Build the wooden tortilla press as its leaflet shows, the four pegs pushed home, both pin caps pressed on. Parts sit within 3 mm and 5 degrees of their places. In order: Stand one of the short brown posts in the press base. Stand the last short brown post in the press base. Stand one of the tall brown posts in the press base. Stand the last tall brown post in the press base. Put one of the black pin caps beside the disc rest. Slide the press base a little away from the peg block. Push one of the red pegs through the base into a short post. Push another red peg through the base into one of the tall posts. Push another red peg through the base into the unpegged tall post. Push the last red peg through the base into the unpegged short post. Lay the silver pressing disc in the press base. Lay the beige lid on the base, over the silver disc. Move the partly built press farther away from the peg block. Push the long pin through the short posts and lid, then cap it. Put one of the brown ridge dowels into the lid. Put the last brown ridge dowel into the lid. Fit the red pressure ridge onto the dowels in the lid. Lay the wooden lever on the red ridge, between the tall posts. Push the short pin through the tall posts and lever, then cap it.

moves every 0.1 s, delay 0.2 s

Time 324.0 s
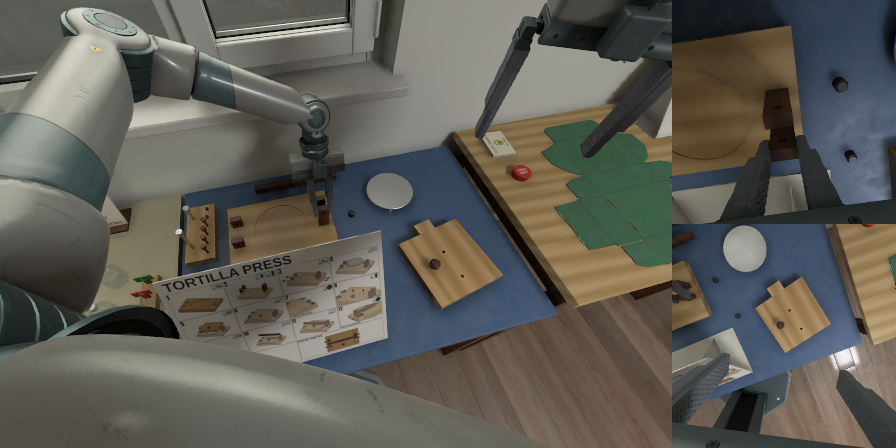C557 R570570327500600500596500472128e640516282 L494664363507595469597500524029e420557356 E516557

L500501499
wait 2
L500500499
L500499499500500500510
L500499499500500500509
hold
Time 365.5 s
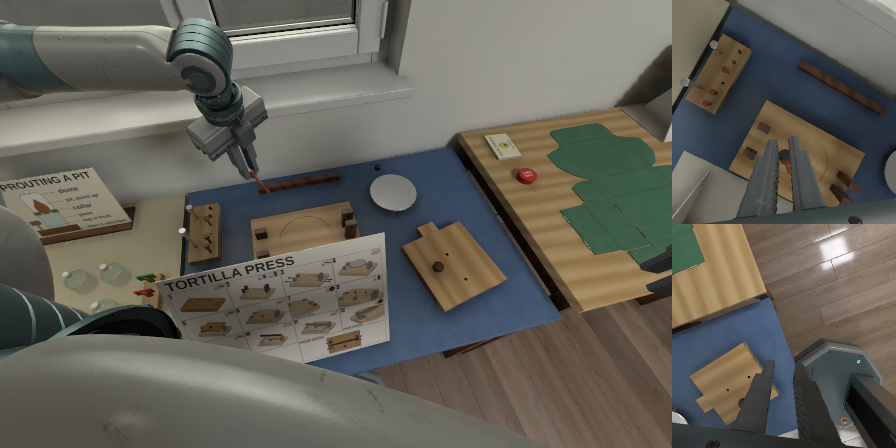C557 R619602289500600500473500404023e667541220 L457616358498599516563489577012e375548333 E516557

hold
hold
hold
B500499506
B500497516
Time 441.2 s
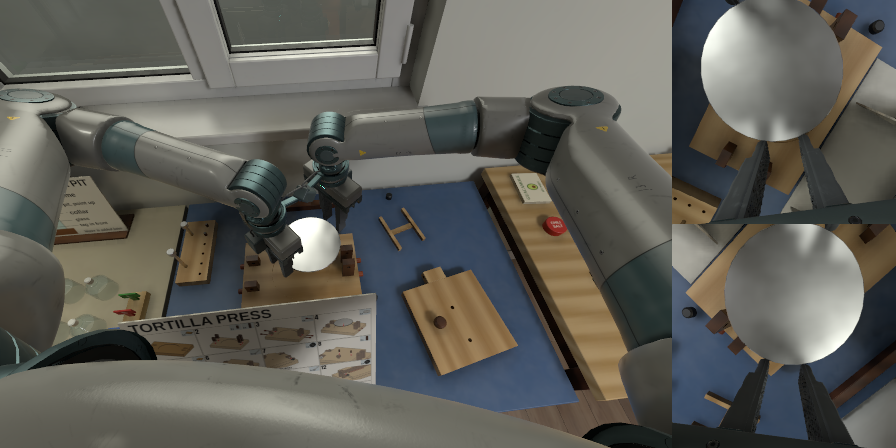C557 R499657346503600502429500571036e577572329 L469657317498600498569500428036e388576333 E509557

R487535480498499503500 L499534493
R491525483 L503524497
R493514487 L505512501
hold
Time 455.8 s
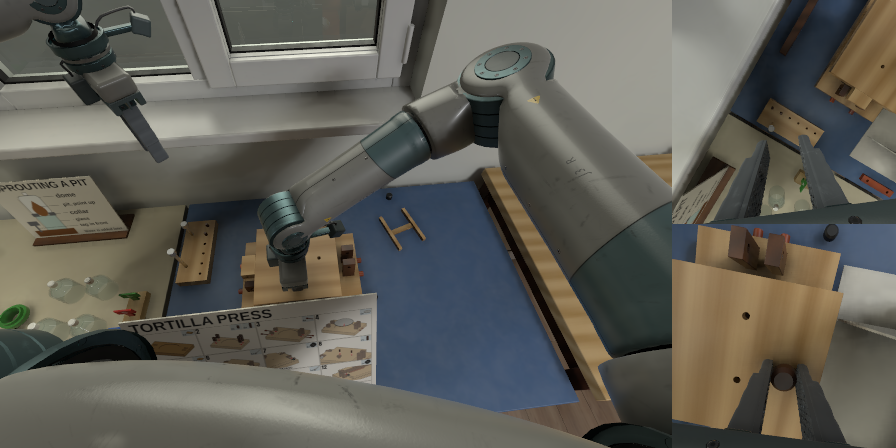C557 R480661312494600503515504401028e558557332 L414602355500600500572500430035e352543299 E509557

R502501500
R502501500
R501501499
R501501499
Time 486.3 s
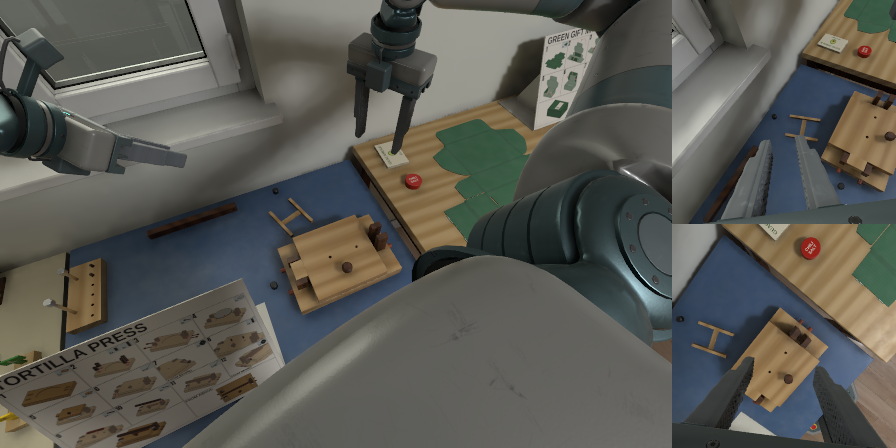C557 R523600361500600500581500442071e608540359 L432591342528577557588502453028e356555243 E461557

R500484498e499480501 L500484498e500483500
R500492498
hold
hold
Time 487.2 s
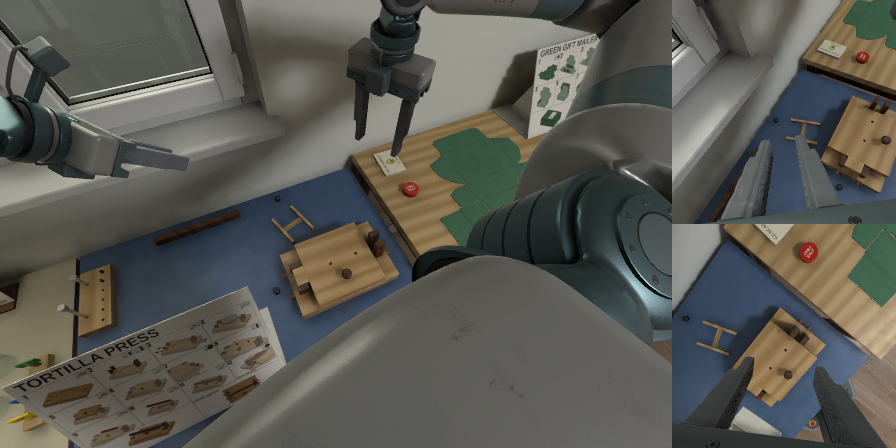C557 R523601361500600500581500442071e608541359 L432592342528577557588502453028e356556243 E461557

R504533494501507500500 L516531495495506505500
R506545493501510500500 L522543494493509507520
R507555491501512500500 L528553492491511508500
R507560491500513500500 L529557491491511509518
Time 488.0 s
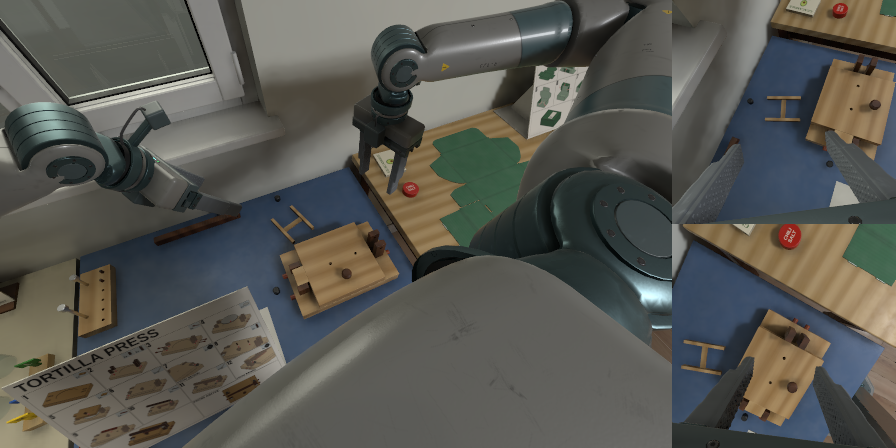C557 R527631357501600500567499426071e609550358 L446620338525589539577506436102e366566258 E461557

R508563490501513501500e493516505 L529559489491512509500
R508563491500513500500 L529559489491512509500
R508560492500512501500 L529559489491512510500e538520532
R507556492500511501500 L528559488491512509500
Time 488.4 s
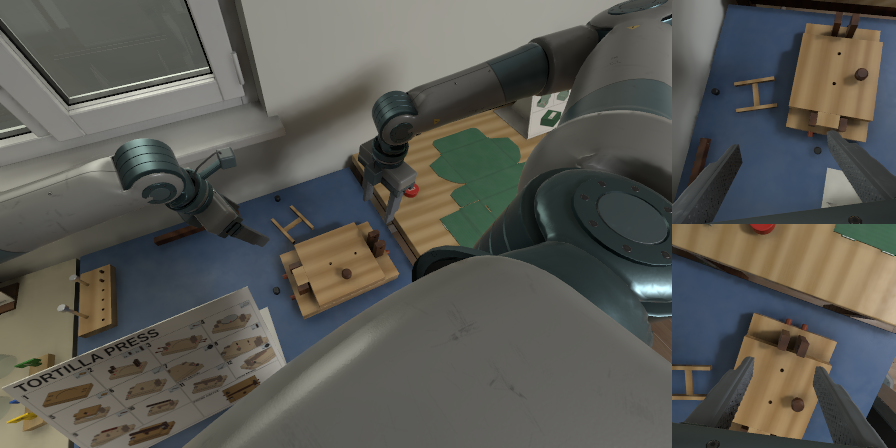C557 R529655354501600500554500416071e607556360 L457642335520595525566506425102e377574269 E461557

R506543493500509501500 L528557488491512509500
R504530494500506501500 L528557487491511509500
R502515496 L527554487492511509500
R501506497 L525551486492510509500
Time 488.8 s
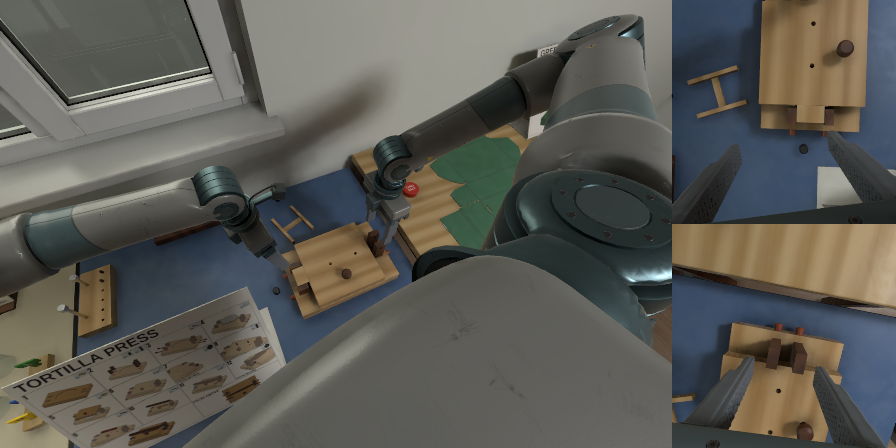C557 R532674352501600500542499409071e603562362 L467664331511599511553504415102e391582279 E461557

R500500499501501500500 L520540489494508507500
L514528492496506505500
L507514495
hold
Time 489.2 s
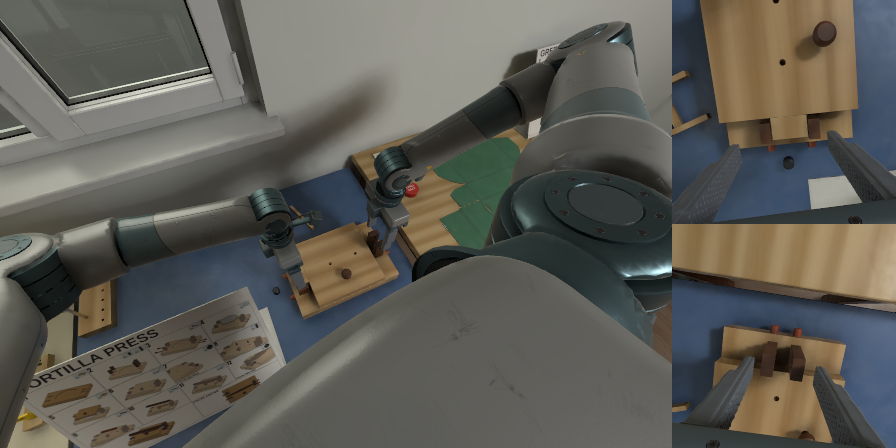C557 R532677352500600500541500409071e602563362 L475681327502600501542500409102e404590284 E461557

hold
hold
L500499499500500501500
hold
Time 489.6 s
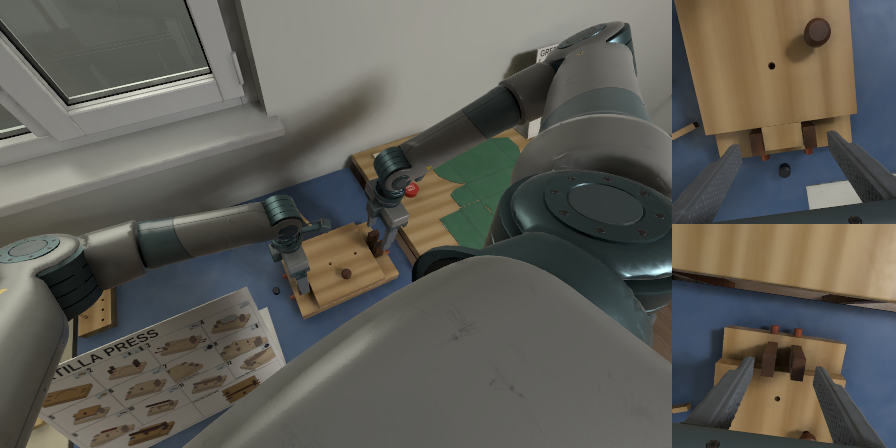C557 R532676352500600500540500408071e603563362 L476684327501600500541500409102e406591285 E461557

hold
R500503499 L500501499
R499507499 L500504499e502500501
R499513499 L500509499
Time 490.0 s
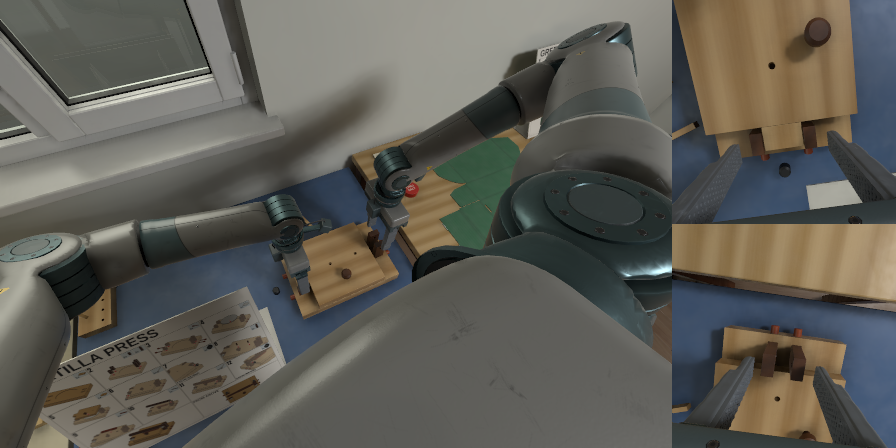C557 R532676352500600500540500408071e602563362 L476684327500600500541500409102e406591285 E461557

R500519499 L500512499
R500523499499499500500 L500515499
R500525499 L500516499
R499525499e486510506 L500516499
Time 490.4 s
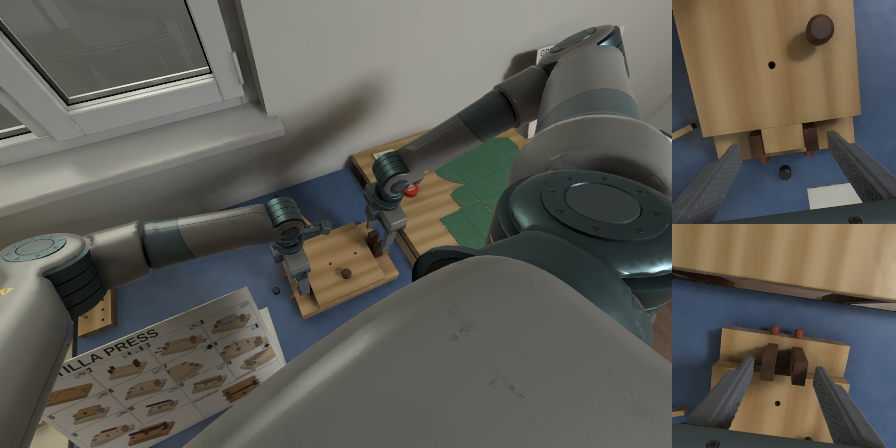C557 R532682352500600500540500409071e600566363 L476687327500600500541500409102e408593285 E461557

R500524499e488510505 L500515498
R500519498e489509504 L500512499
R500514499e493508502 L500508499
R500508499e495504502 L500504499
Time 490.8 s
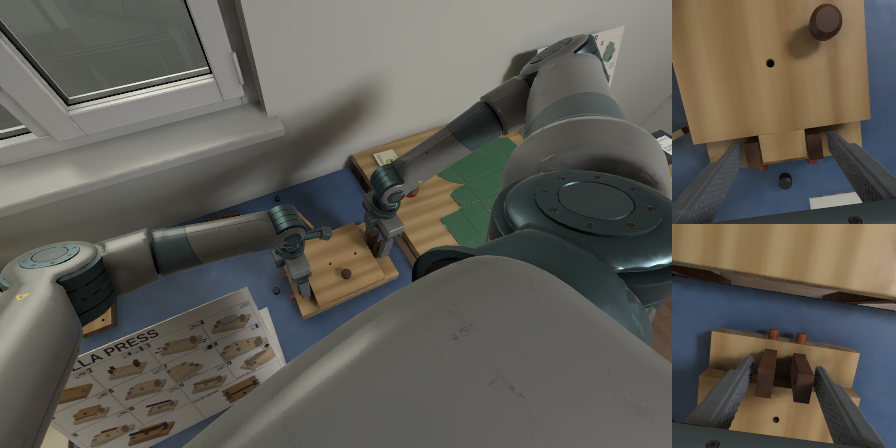C557 R532691352500600499541499409071e595570365 L476693327500600500541500409102e409597284 E461557

R500503499
hold
hold
R500499499501500500460 L499499499501500500460
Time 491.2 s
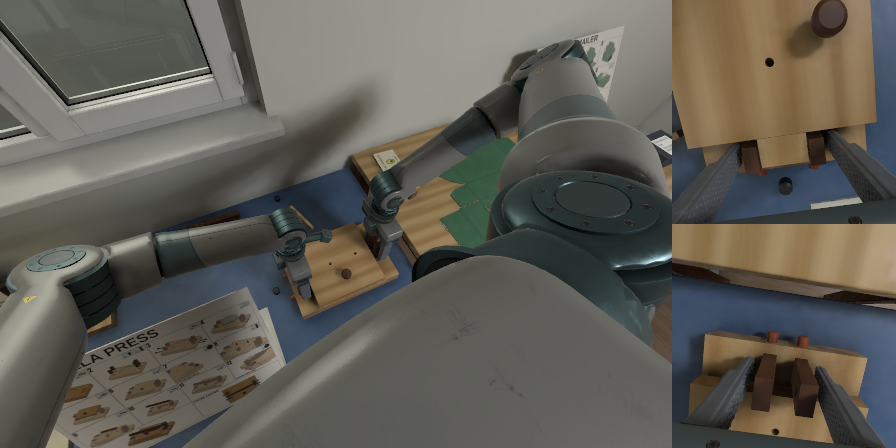C557 R532694352500600499541499409071e594571365 L476695327500600500541500409102e410597284 E461557

R500499499501500500460 L500499499501500500460
R500499498500500500460 L500499499500500500460
R500499499500500500460 L500499499500500500460
R500499499500500500460 L500499499500500500460
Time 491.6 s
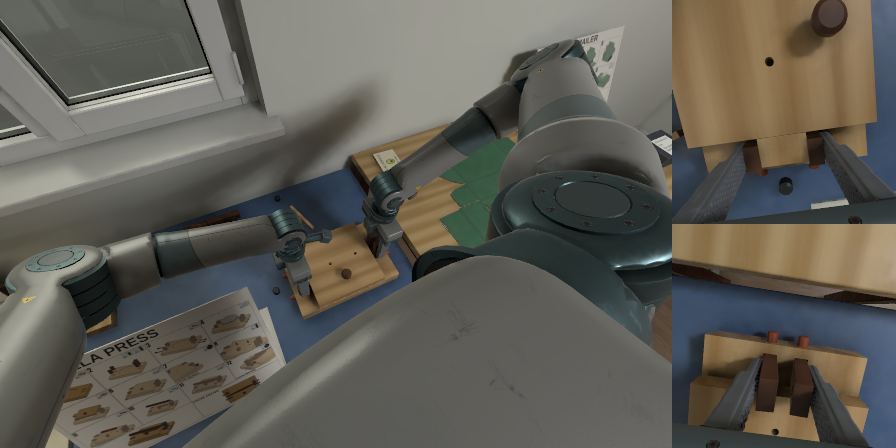C557 R532694352500600500541500409051e594571365 L476695327500600500541501409084e410597284 E461557

R500499499500500500460 L500499499500500500460
hold
hold
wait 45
R502499497 L502500497
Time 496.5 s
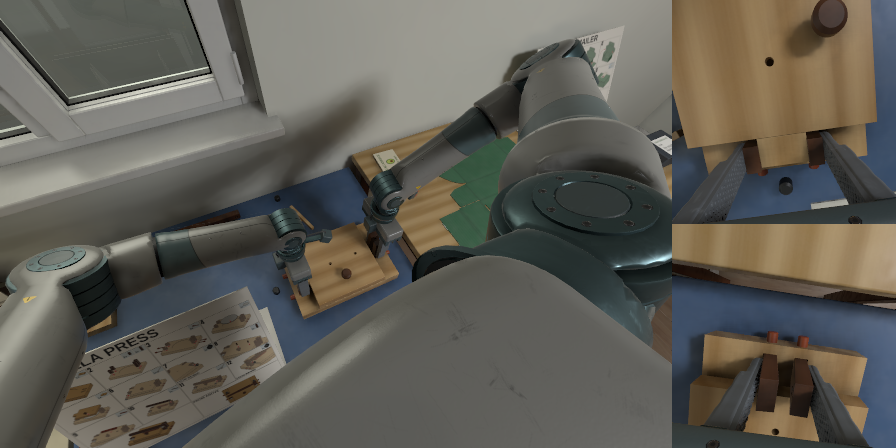C557 R532694352500600499541499409051e595571365 L476695327500600500541500409083e410597284 E461557

R505499495 L505500495
R509500491 L509500491
R515500486 L515500486
R519500482 L519500483
R520500482 L520500482
R516500485 L516500485
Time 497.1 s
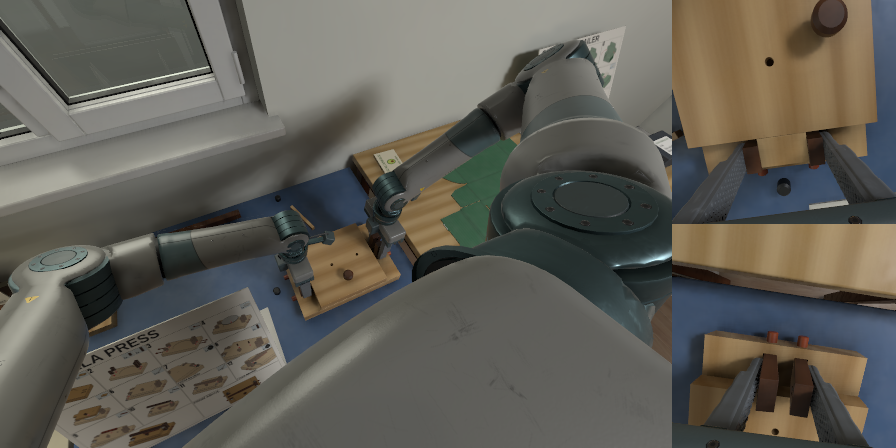C558 R535694349500600500541500409051e599571363 L479695325499600501541501409084e412598283 E461557

R512500489500500499500 L512500489
hold
hold
hold
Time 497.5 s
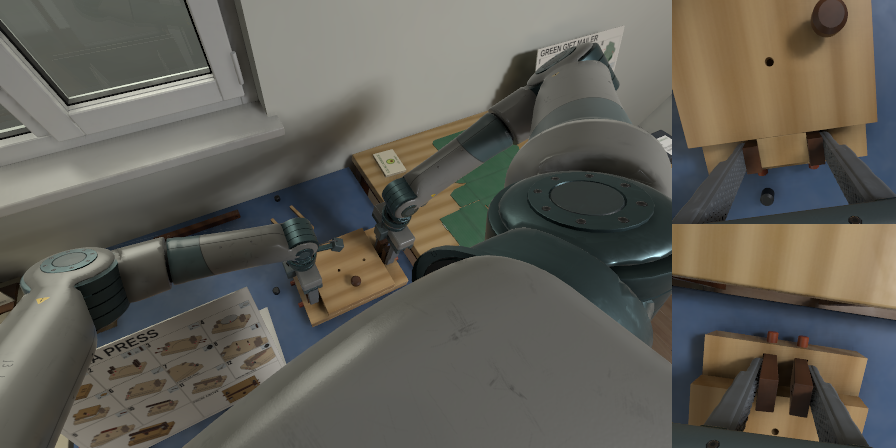C557 R539694346499600500541500409051e601571361 L483695321499600501541501409084e413599284 E461557

hold
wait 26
R501499497500500499500 L502500497
R500499498500500500520 L500500498500500500518
hold
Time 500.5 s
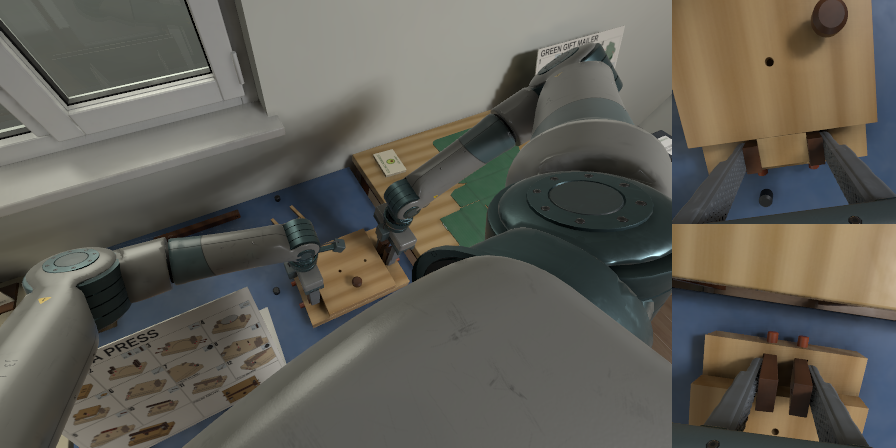C558 R539694346499600500541501409051e602571361 L483695321499600501541501409084e413599284 E461557

R499498499 L500499499
L499499500
hold
hold
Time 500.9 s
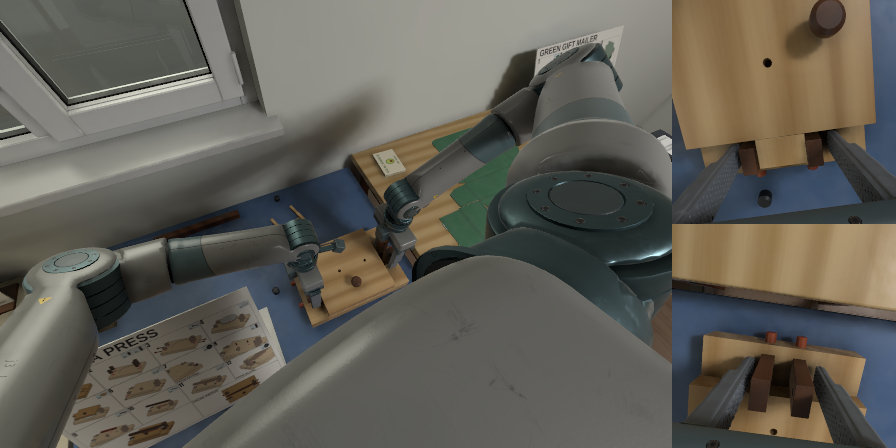C557 R539694346499600500541501409071e601571362 L483695321499600501541501409102e412599284 E461557

hold
hold
R500494499 L500493498
R500486499 L500487499
R500475499 L498476499e495483506
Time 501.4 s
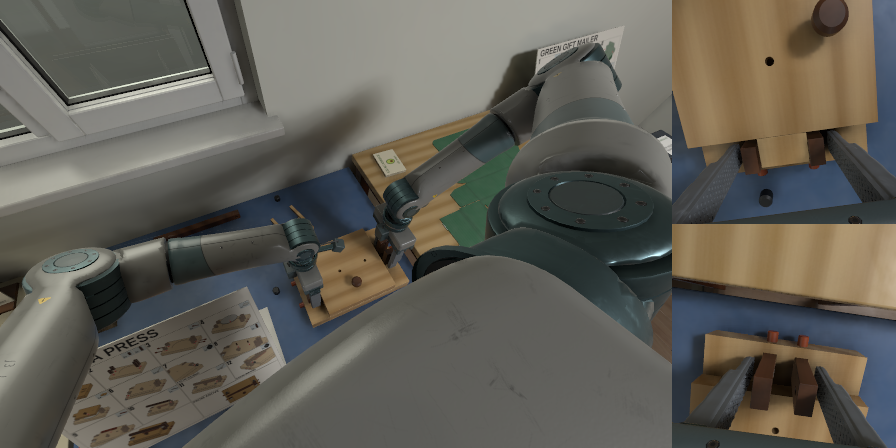C557 R539694346499600500541500409071e601570361 L483695321499600500541501409102e412599284 E461557

R500465499 L496466500500500501500
R496457500500500501500 L490457501499500503500
R490454502499500503500 L484451504498500505500
R481453506497500506500 L477450506497500506500
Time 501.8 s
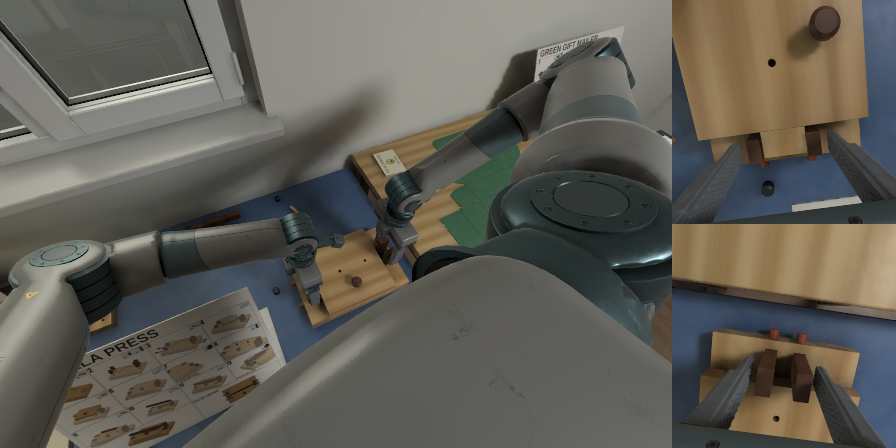C557 R539685346499600500541501409071e606566359 L482687322498600501541501409102e410592286 E461557

R474456509496500508500 L474452506496500507500
R474464509496500507500 L477461505496500506500
R479474506497500506500 L484472503497500505500
R488485503 L491484501
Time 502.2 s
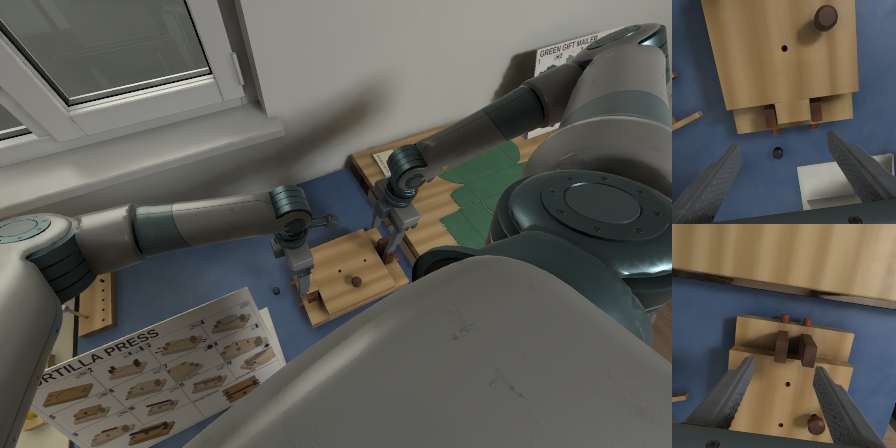C557 R532669349492600497541501409071e611560356 L474669324491600497541501409102e406580289 E461557

R495493500
hold
hold
hold
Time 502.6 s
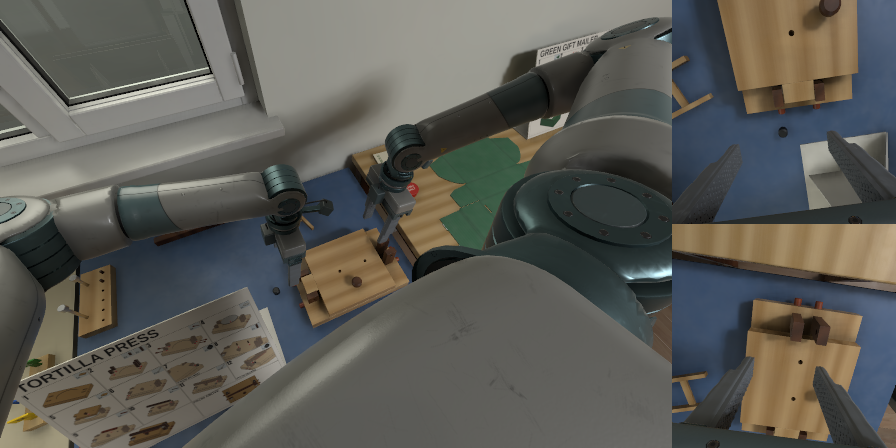C557 R528664350488599495540500409071e611559356 L471664325488599495541501409102e406577290 E461557

B496497500
B487490500
B474481500
B464474500
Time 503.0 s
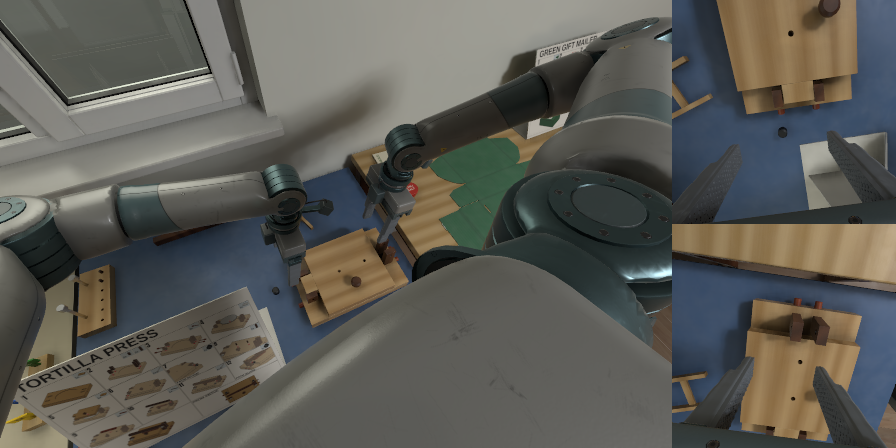C558 R529664350488599495540500409071e614559355 L472664325488599495541500409102e408577289 E461557

B460472500
B463474500
B473480500
B487490500
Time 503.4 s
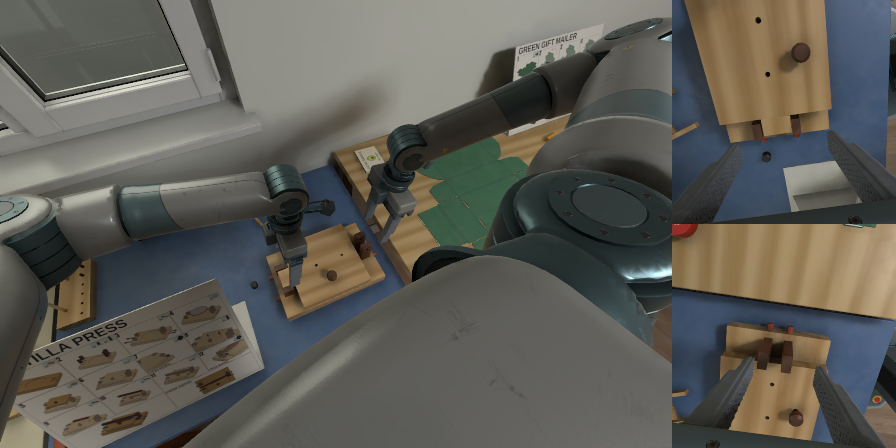C557 R527664350487599495540501408071e610559356 L471664325487599496540501409102e404577291 E461557

hold
hold
hold
hold
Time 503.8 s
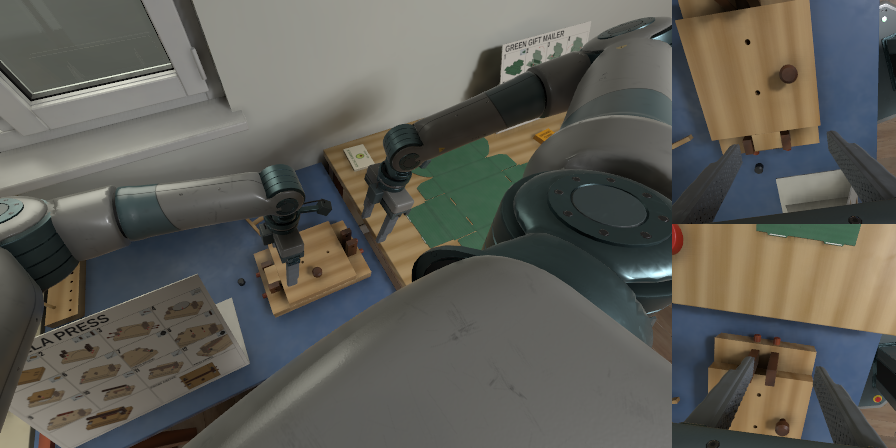C558 R527664350488599495540500409071e611559356 L470664325488599495541500409102e406577289 E461557

hold
hold
R499499499
hold
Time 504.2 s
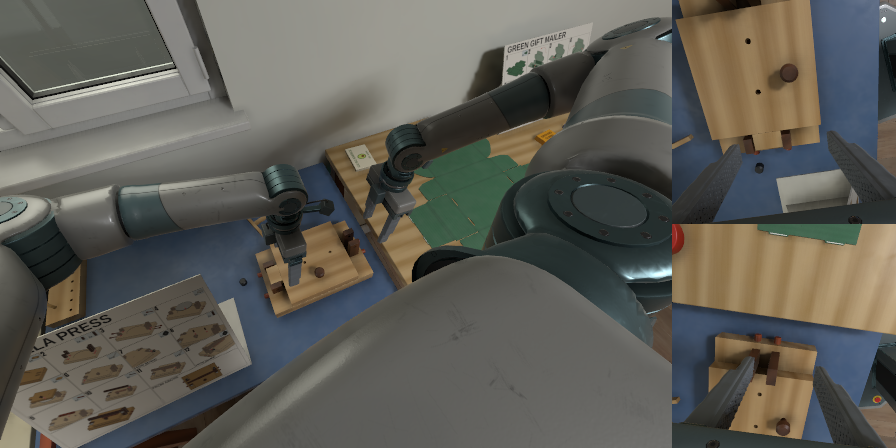C557 R528664350488599495540500409071e611559356 L471664325488599495540501409102e405577290 E461557

hold
hold
hold
R494501504500502502497 L495494496
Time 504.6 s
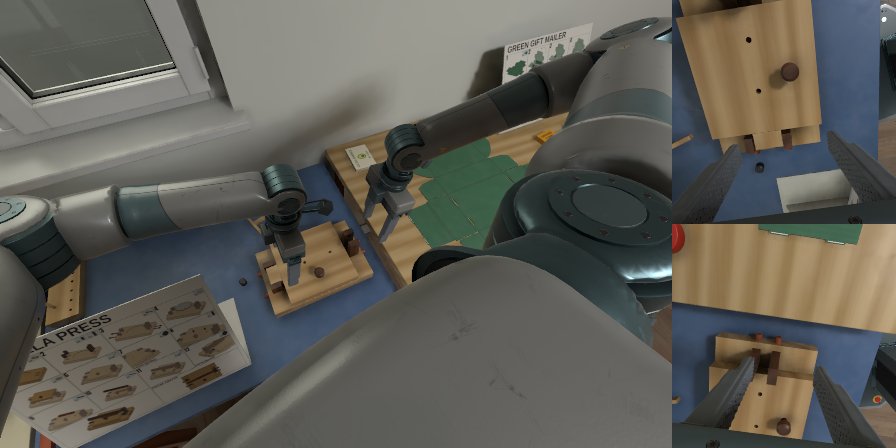C557 R528664350488599495540500409071e612559356 L471664325488599495541501409102e406577290 E461557

R484503510501504504500 L487489492
R470507521501507507500 L474482487
R459511529502510509480 L464476482500500499500
R452514536502513512500 L456471478
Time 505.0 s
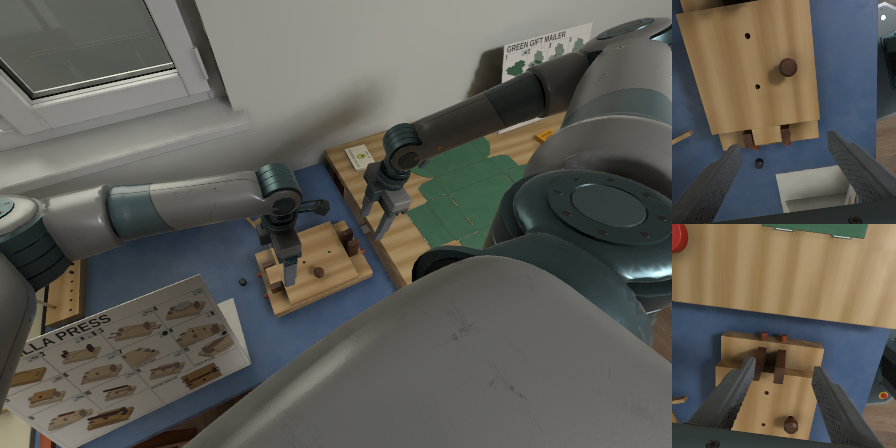C557 R523666354484599496536502407068e609560358 L467661323488599495540501409102e401575288 E461557

R448515539503514514491e473512516 L452469474500500499500
R447516540502514514500 L450470472
R446516541502514515492 L449472471
R445517540502514515500 L449474470e454475461
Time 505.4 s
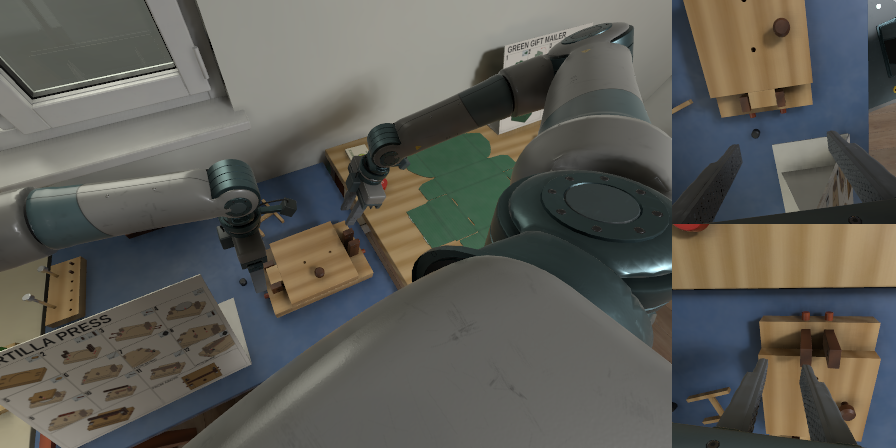C557 R505671368469595502520508402039e600564364 L451651315489599496541501409102e385568278 E461557

R445518539502514516500 L449475468
R444519537501514516500 L449477466499500500500
R444520535501515516500e467533506 L449479465
R443519534500515516500 L449481463
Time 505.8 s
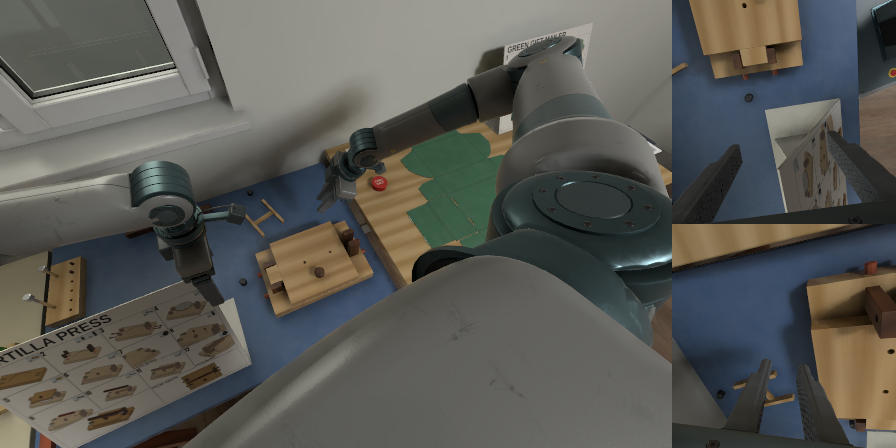C557 R486678382453588509502511401031e588573368 L433642304489599496540501409102e369560263 E461557

R442519532500515516500 L450482461
R441519530500516516500 L452483459
R440519528501517516500 L454483458500501500500
R440518527501518514500e460560482 L455484455
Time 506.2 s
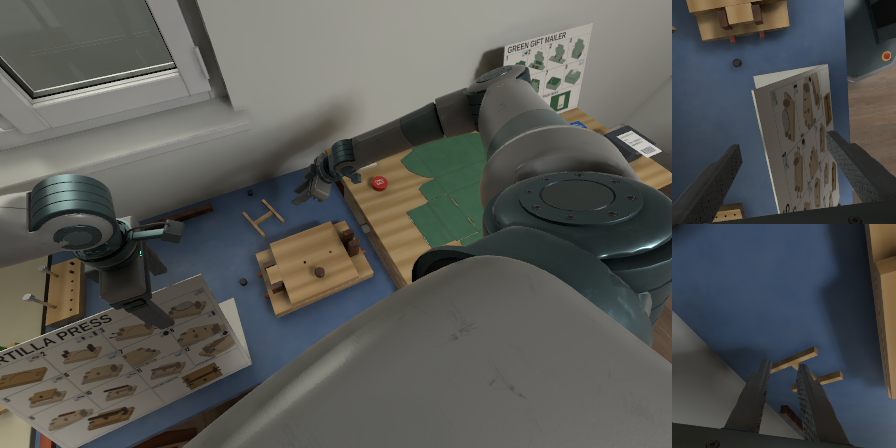C557 R465686394440578518482509402031e576587368 L415636291489599496540501409102e356554243 E461557

R441517526501518513500e455560479 L456485454
R442515525500519511500e451556476 L457486452
R447513522500519509500e450555472 L459487451
R458509518500516506500e457546472 L460486450499499501500
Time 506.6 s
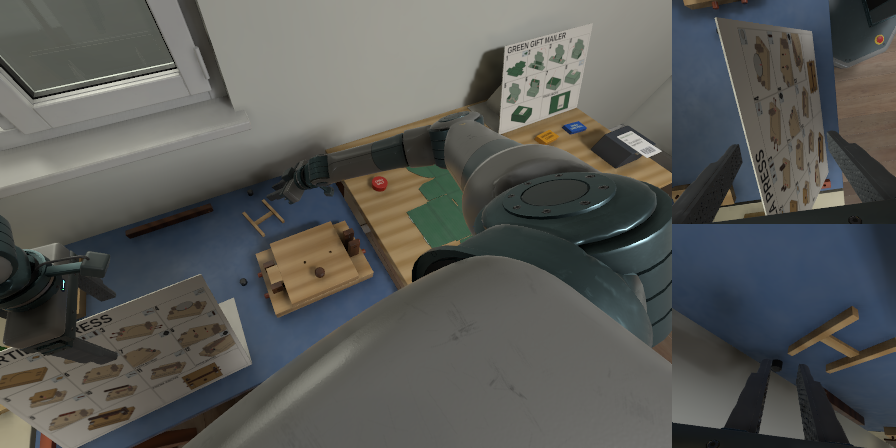C557 R444692404434568531460504408031e561607362 L399630276490599497539501408102e348550218 E461557

R472507512500512504500 L462486449
R486503507500507502500 L463486449
R495501503 L464487449
L466488450499500501500e511496430
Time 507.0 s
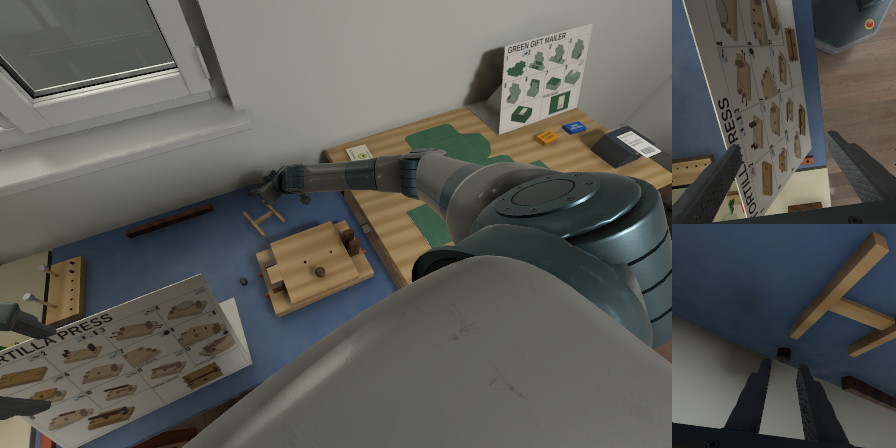C557 R432696409436565540447500415031e550619355 L385626258489599496540501408102e346547191 E461557

L469490454
L475492463499499501500
L483495474
L491497486
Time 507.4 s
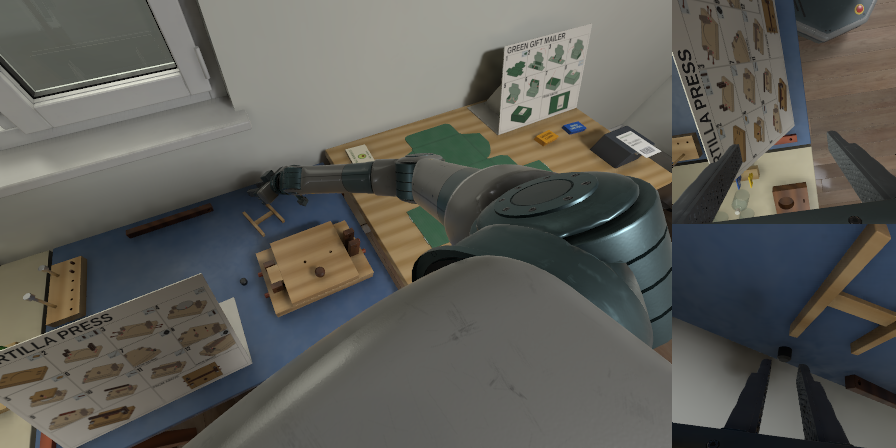C557 R432696410436565541446500416031e549619355 L373622242489599496540501408102e350547166 E461557

hold
hold
L501499500500500501500
hold
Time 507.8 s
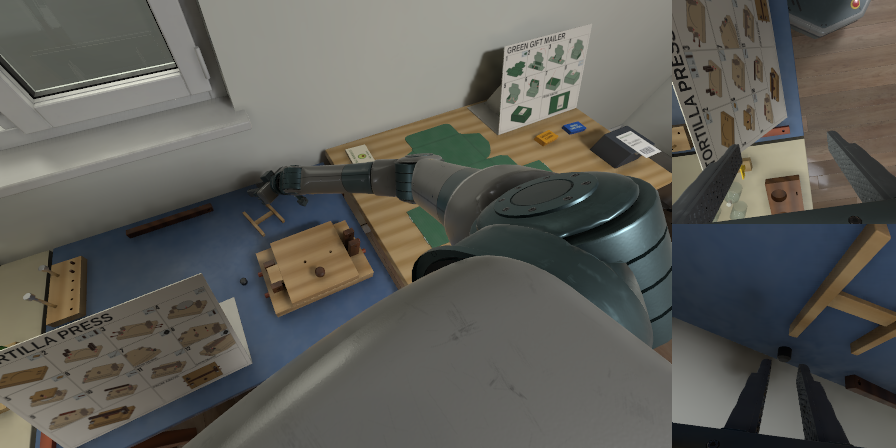C557 R432696410436565541446500416031e549619355 L371622239489599495541500409102e352547161 E461557

hold
hold
hold
R501499500 L502499500
L502498500
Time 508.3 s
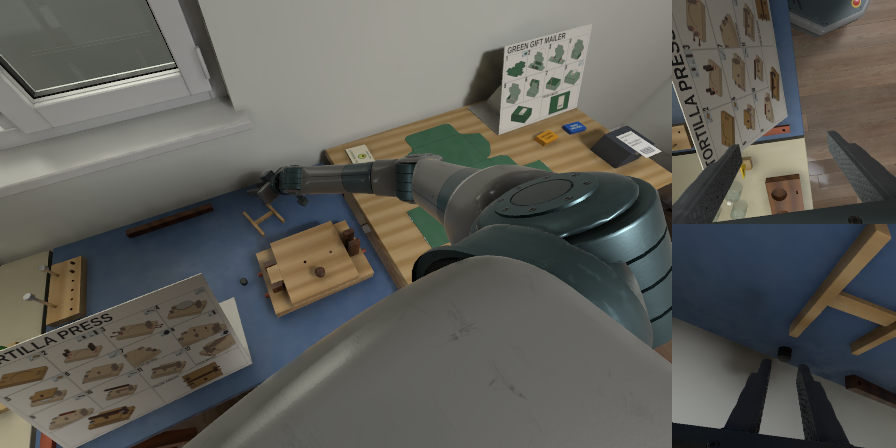C557 R432696410436565541446500416031e549619355 L371622239488599496541501409102e352547161 E461557

L502498500
R501499500
L502499500
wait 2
R499501501
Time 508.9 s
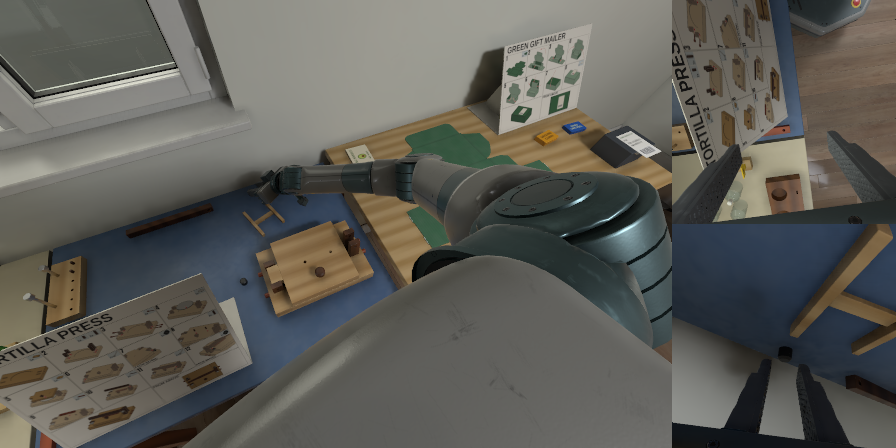C557 R432696410436565541446500416031e549619355 L371621239488599496541501409102e352547162 E461557

R497503502
R494507504500501501500
R491510506
R489512507
